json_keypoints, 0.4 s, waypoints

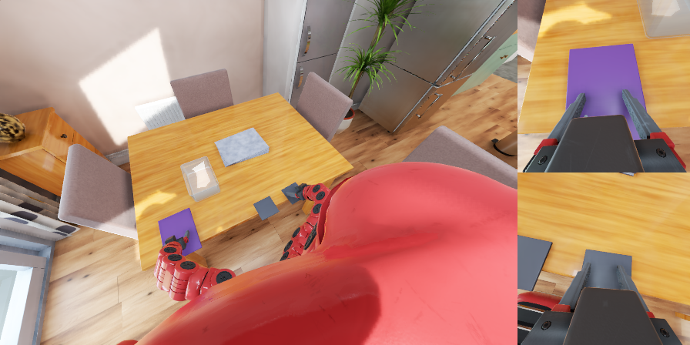R 455 -393 19, 60 8 -80, 15 -99 1, 49. L 488 201 22, 60 2 -80, 3 -100 0, 70. Camera 144 -33 834, 51 -25 -82, -45 -89 0
{"right": {"points": [383.0, -402.4, 115.1, 449.6, -358.4, 19.0, 459.6, -426.9, 19.5]}, "left": {"points": [415.3, 198.9, 117.7, 489.0, 155.8, 22.1, 486.7, 245.8, 22.1]}}

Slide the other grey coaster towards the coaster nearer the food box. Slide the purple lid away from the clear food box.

{"right": {"points": [378.5, -399.0, 118.7, 442.4, -353.4, 21.5, 453.4, -422.5, 21.5]}, "left": {"points": [409.7, 197.8, 119.4, 481.1, 154.7, 22.1, 479.0, 244.7, 22.3]}}
